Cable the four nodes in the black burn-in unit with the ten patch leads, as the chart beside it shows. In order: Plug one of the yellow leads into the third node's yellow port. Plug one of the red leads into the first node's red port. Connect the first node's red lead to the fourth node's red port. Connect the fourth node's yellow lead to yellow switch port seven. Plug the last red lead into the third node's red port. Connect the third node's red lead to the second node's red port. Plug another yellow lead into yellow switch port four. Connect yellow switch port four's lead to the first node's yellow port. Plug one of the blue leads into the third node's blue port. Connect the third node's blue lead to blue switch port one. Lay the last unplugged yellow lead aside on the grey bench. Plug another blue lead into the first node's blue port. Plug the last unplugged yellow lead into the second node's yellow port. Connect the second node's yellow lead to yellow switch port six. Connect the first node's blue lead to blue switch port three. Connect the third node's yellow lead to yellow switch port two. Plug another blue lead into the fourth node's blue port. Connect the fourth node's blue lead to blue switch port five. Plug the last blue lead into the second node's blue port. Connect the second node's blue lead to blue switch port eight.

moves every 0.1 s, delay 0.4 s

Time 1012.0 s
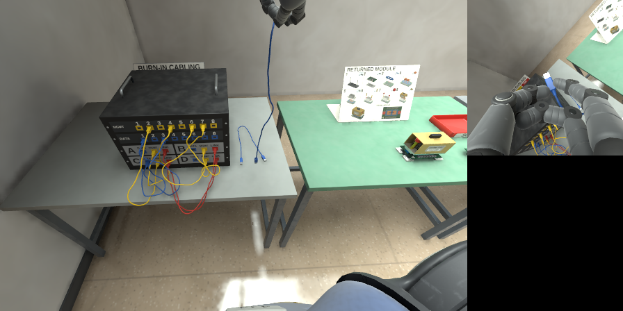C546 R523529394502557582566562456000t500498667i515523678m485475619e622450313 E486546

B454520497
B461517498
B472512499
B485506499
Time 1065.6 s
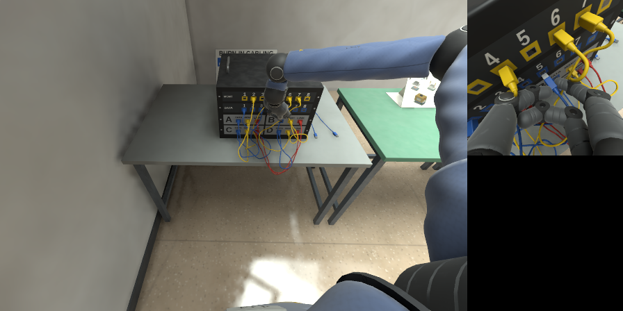C546 R550645454522576562578525442000t500502667i515526677m485476620e627543365 E486546

R500497501500501502500
hold
R501497501499501502500
hold
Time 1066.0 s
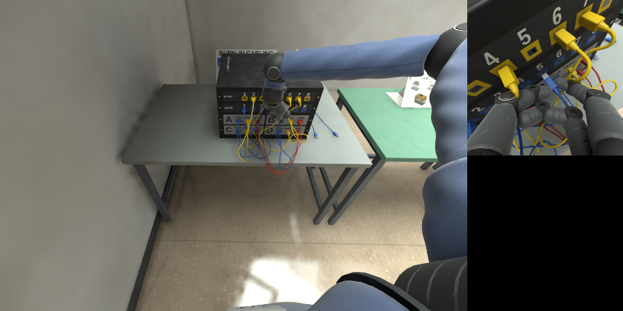C546 R550645454524576561577523441000t500502667i515526677m485476620e625543366 E486546

R499498501499500499500
R499499501499500496500
R499499501499501495500
R499498501
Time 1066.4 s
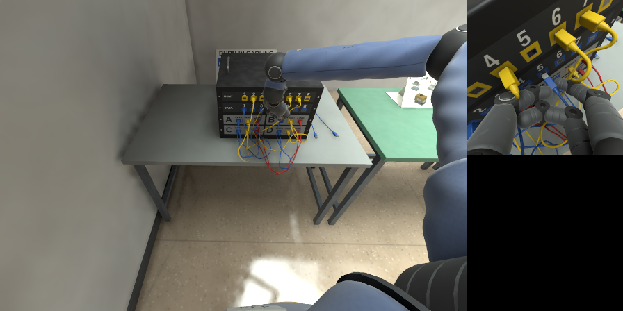C546 R550645455523576561576525441000t500502667i515526677m485476620e626543365 E486546

R499498501
hold
R500497501499500502500
R500497501499500503500
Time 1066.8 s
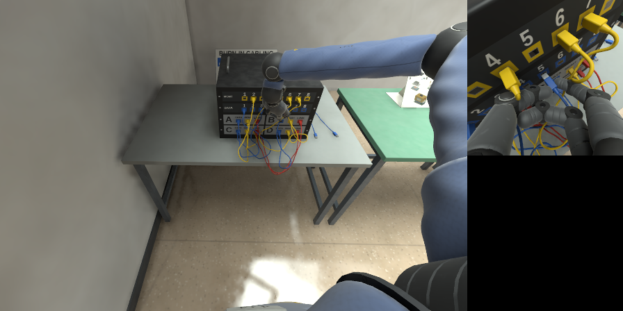C546 R550645455526575560578521441000t500502667i515526677m485476620e623543367 E486546

hold
hold
hold
R499498501
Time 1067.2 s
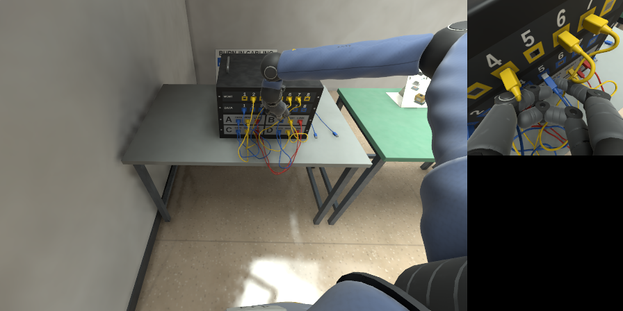C546 R550645456525576560577521441000t500502667i515526677m485476620e623543367 E486546

hold
R499498501
R499498502
R500498502499500499500
R500498501499500498500
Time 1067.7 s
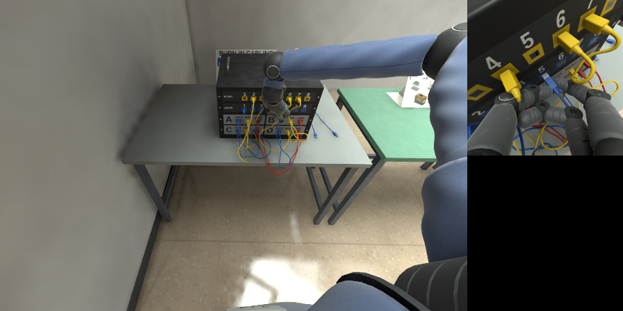C546 R550645456524576560577523441000t500502667i515527677m485476620e624543366 E486546

R499498501499500498500
R499498502
R500498502500500501500
R500498502500500504500
hold
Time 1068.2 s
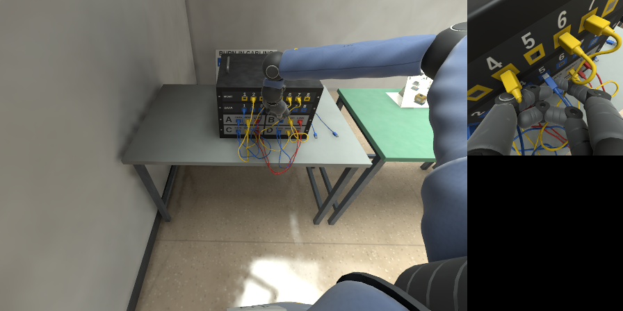C546 R550645457525576560578521441000t500502667i515527677m485476620e624543367 E486546

hold
R499498502499500499500
hold
hold
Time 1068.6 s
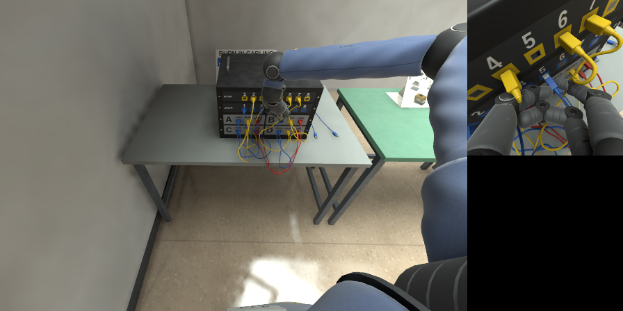C546 R550645457524576561578523441000t500503667i515527677m485476620e625543366 E486546

hold
R500497505
R500497507
hold
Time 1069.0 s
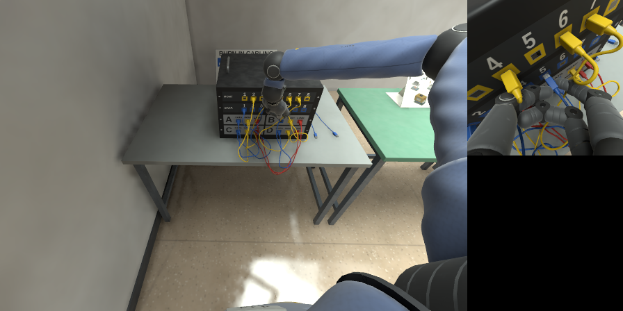C546 R550645457524576560578522441000t500503667i515528677m485476620e625543367 E486546

R501498505
hold
hold
R500498507
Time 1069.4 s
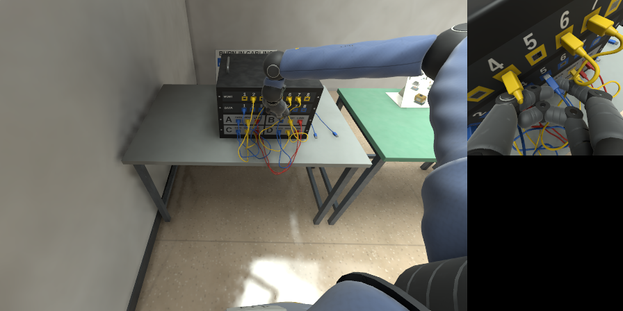C546 R550645458524576560578522441000t500504666i515529677m485477620e624543367 E486546

R499498508
R499497507
hold
hold
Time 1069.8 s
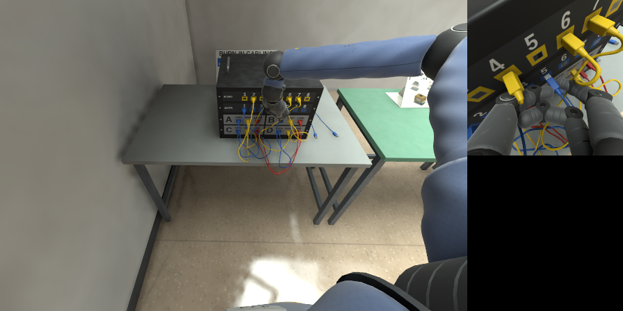C546 R550645458524576560578522441000t500504665i515529677m485477620e624543367 E486546

hold
R499498507
R499498509
hold
hold
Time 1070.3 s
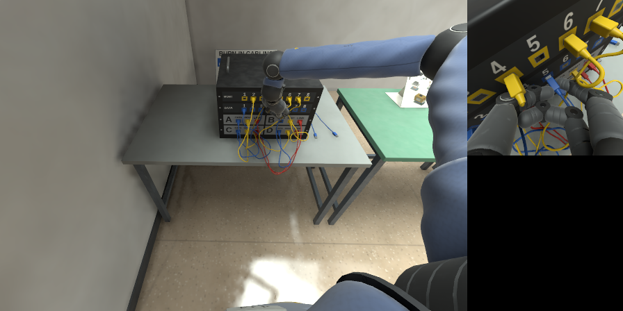C546 R550645459523576561578523441000t500505665i515529677m485477620e624543367 E486546

hold
hold
R500498506
R500498508
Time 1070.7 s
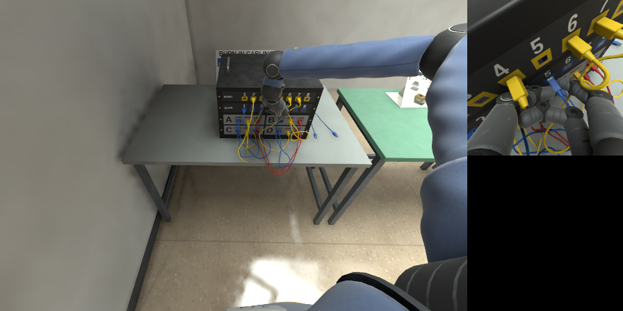C546 R550645460523576561578523442000t500506665i515530678m485477620e624544368 E486546

hold
hold
R499497509
R499497511
hold
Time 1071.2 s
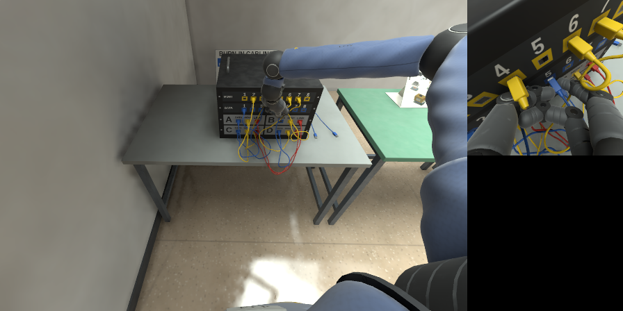C546 R549645461523576561578523442000t500506664i515531678m485477620e624544368 E486546

hold
Rt500488503
Rt500489501
R500498507t500489501
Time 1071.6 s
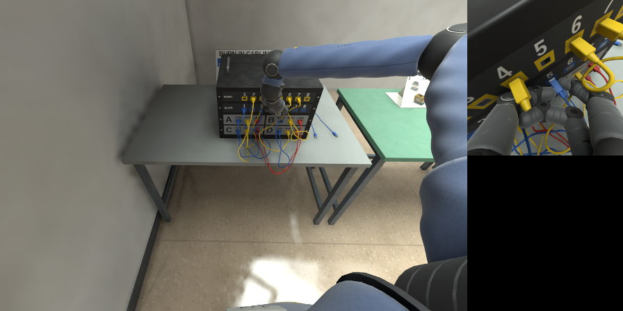C546 R549645461523576561578523442000t500507663i515533678m485477620e623544368 E486546

R498497501t500489501
R496496495t500489501
R495496496
Rt500505503
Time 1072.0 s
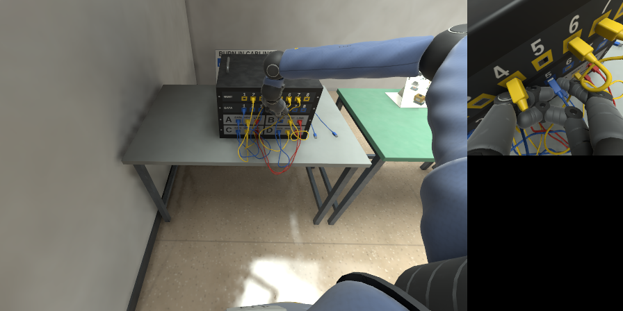C546 R549645461523576561578523442000t500503663i515529678m485476620e623544368 E486546

R493495498t500510503
Rt500510503
Rt500514498
Rt500514494
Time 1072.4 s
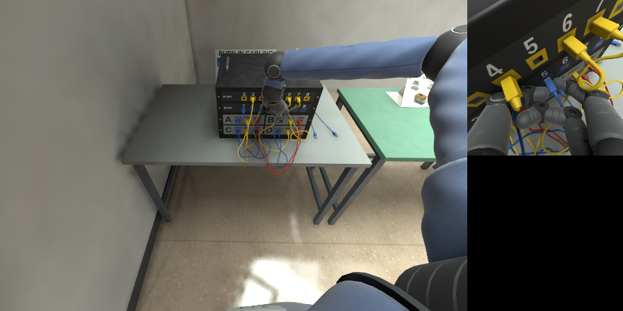C546 R550645459523576561578523442000t500495663i515523677m485475619e624544366 E486546

Rt500510493
Rt500501497
R499498498500500500500t500494499
Rt500490500
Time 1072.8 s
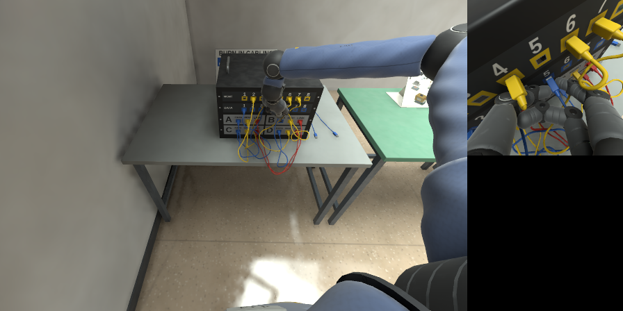C546 R550645459523576561578522442000t500501669i515527679m485476620e624544366 E486546

hold
Rt500504498
Rt500511493
Rt500492500i500506500
Rt500489500i500509501
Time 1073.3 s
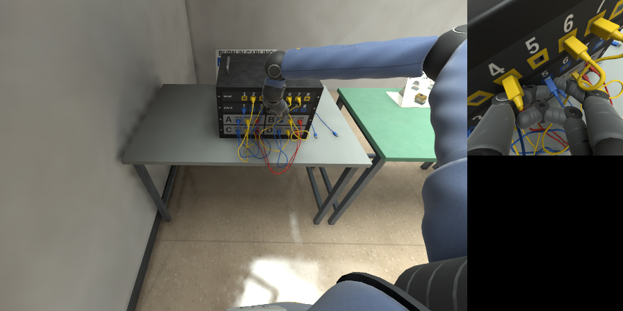C546 R550645458523576561579522443000t500496668i515523677m485475619e625544366 E486546

R496496499t500489500i500509501
Rt500489500
Rt500489499i500499500
Rt500488501i500495500
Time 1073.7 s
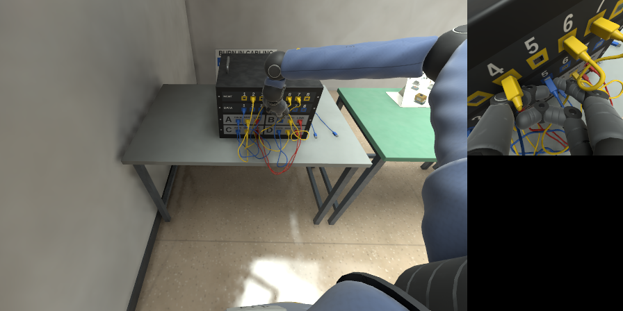C546 R550645459523576561579523443000t500497666i515524677m485475619e625544366 E486546

Rt500486503
Rt500485507i500496500
Rt500486509
Rt500488510i500496499
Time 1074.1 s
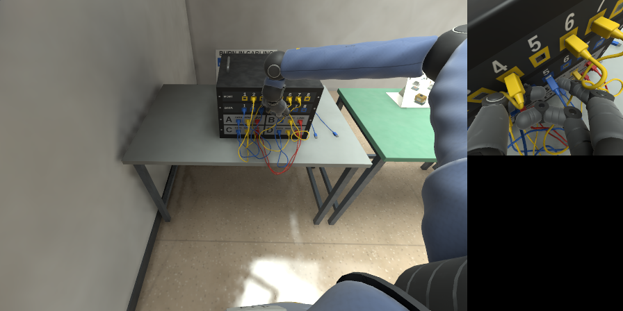C546 R550645458523576561579523443000t500489663i515532678m485475619e625544366 E486546

Rt500492509i500494498
Rt500493509i500493498
Rt500495506i500492497
Rt500496503i500491497
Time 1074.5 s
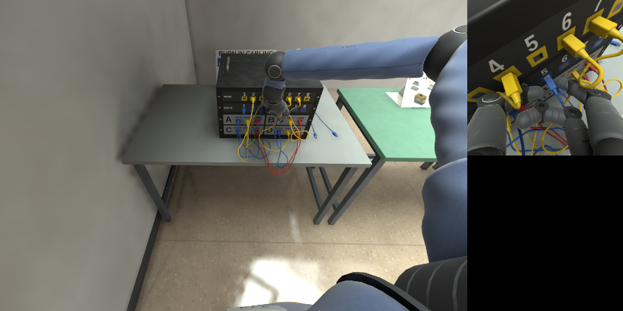C546 R550645458522576561579523443000t500484665i515528678m485475619e625544366 E486546

R500500503503502501500t500495498i500489496
R502500500508502503500t500489499i500487495
R503499496512502505500t500489499i500486495
R503498493513502505500t500489499
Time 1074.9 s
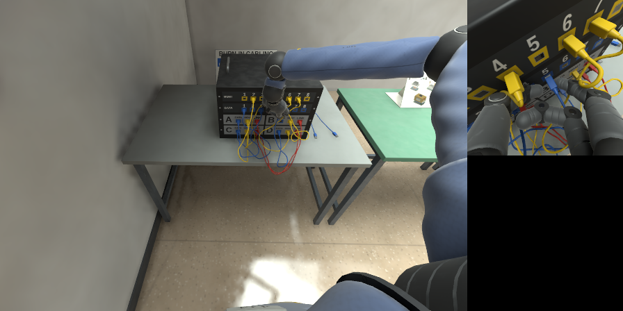C546 R550644458522575562579523444000t500485672i515528678m485475619e626544366 E486546

R501497493510501504500t500495498i500491499
R499496495505501502500t500506497i500497501
Rt500509499i500503503
Rt500508501i500509503
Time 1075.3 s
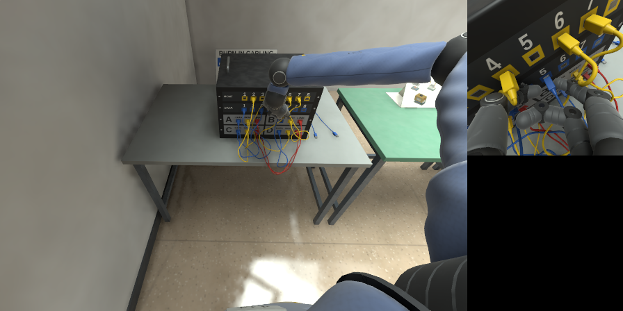C546 R551645457520569569578532446000t500480669i515523676m485475619e631546363 E486546

Rt500505502i500512503
Rt500502502i500511501
Rt500502501i500502499
Ri500496498
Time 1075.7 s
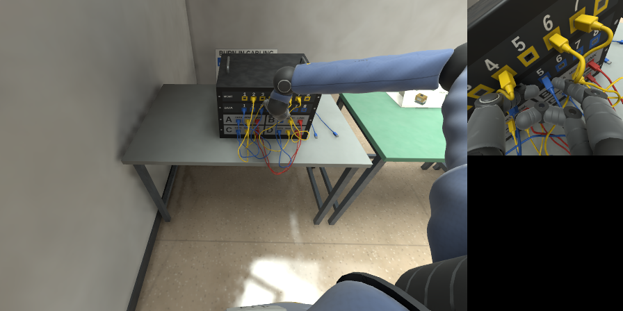C546 R551645456518564575576539448000t500478667i515521677m485475619e633548360 E486546

Ri500494498
Rt500501499i500496499
Ri500498500
hold
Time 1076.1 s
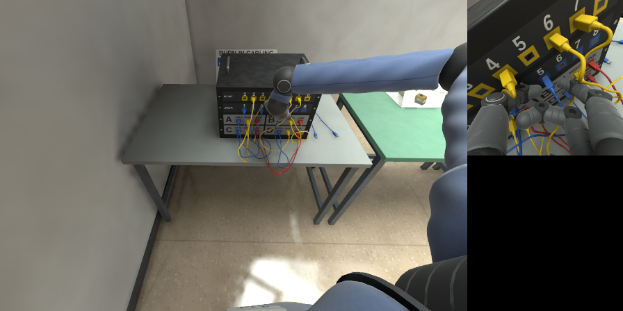C546 R551644456519564575576539448000t500483670i515533679m485475619e634548361 E486546

Rt500517496i500491502
Ri500481493
Ri500481493
Rt500512494i500481493
Rt500517491i500482493
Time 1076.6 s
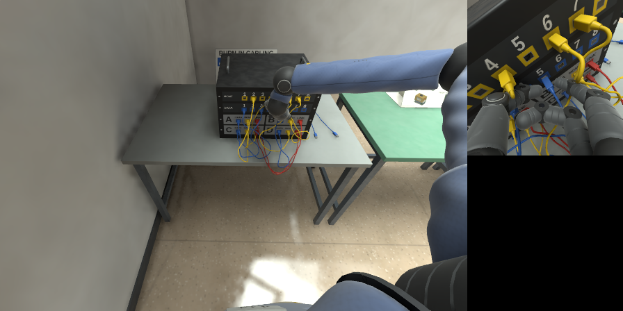C546 R551645456519564575576539448000t500485669i515527678m485475619e634548361 E486546

Rt500520489
Rt500521488
R501499497t500521488
Rt500521488i500479492
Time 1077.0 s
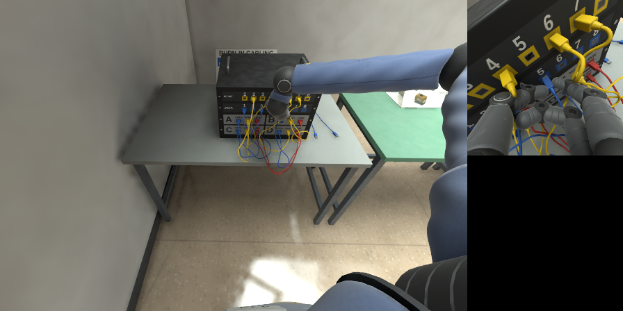C546 R551644456518564575576539448000t500494668i515522678m485475619e634548361 E486546

hold
hold
hold
Rt500482506i500502498
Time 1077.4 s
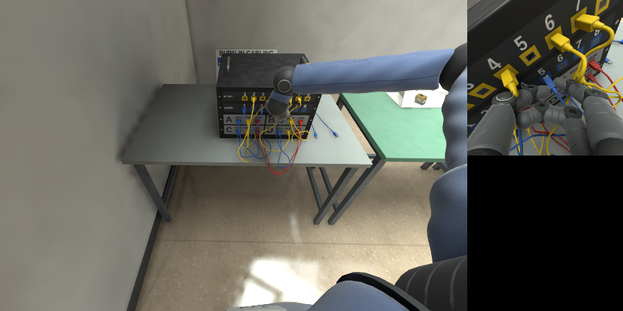C546 R551644456518563575576539448000t500498668i515525679m485475619e634548360 E486546

Rt500485503i500503497
Rt500489501i500505498
Rt500489499i500504499
Rt500495498i500500501
Rt500499498i500498501
Rt500503498
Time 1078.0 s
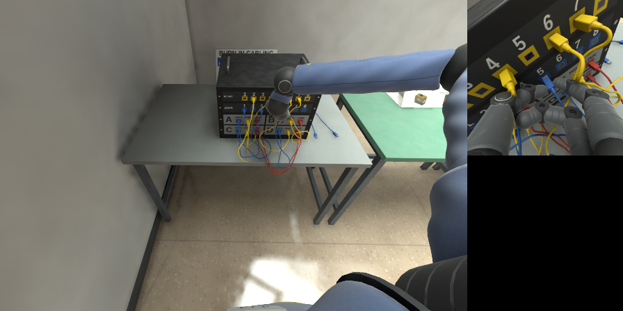C546 R551644456518563575576539448000t500489672i515525677m485475619e635548360 E486546

Rt500503499
hold
hold
R499498497
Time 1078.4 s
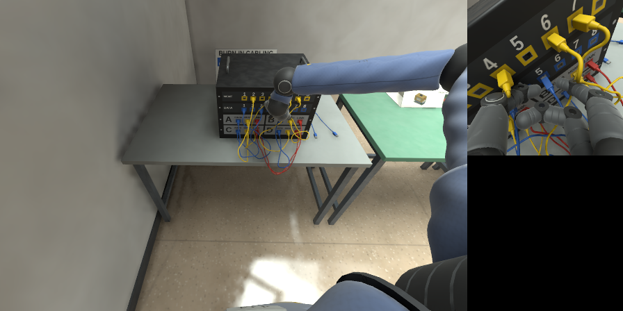C546 R551645456518563575576539448000t500482670i515528677m485475619e634548360 E486546

R499498495
hold
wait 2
Rt500516496i500487499
Ri500482493
